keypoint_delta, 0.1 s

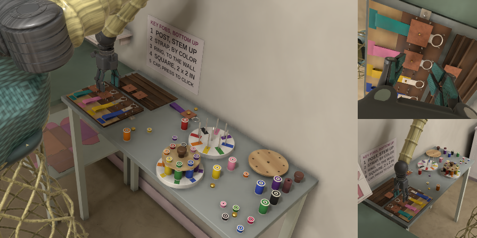R -252 838 1439, 0 100 -1, 72 0 69, 65. Base. Camera 905, 4 57 82, 100 -7 0

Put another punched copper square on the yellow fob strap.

R538492531499500500500500500 B500500500
